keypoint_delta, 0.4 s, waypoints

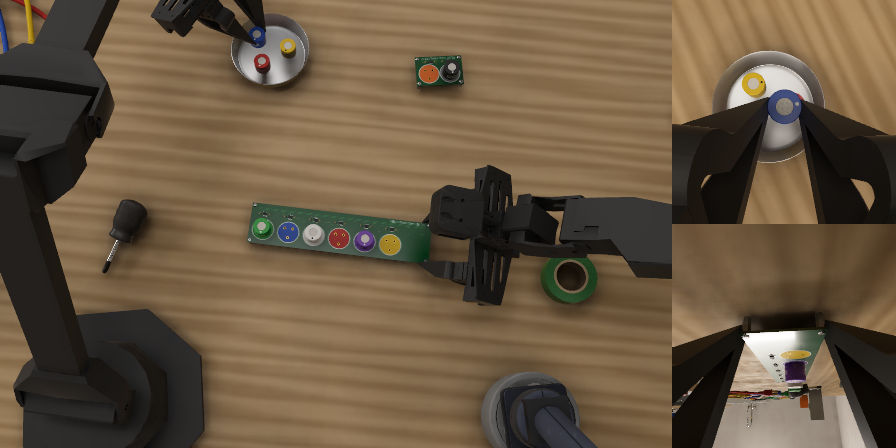R 110 831 180, -64 76 9, -13 1 -99, 49. L -101 775 429, 44 86 -27, -54 1 -84, 19. Camera 849, 0 97 24, 100 0 0

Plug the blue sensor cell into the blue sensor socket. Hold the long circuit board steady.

R500500500499500490501500509 L519499344518500523500500510
